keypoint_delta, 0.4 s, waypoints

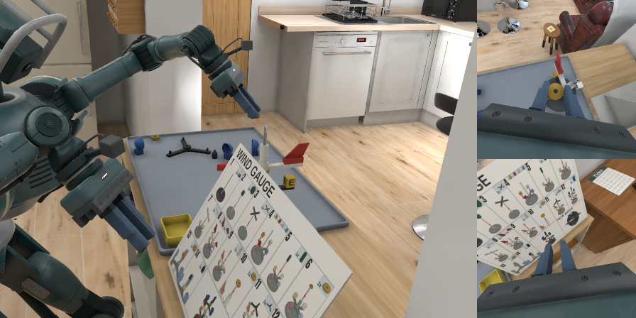R -127 405 594, 66 74 -13, -19 0 -98, 16. L 53 364 1089, 66 74 -12, -17 0 -98, 28. Base. Camera 1450, 2 41 91, 100 -4 0

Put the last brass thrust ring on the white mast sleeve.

R500500500 L500490479505498524496498468
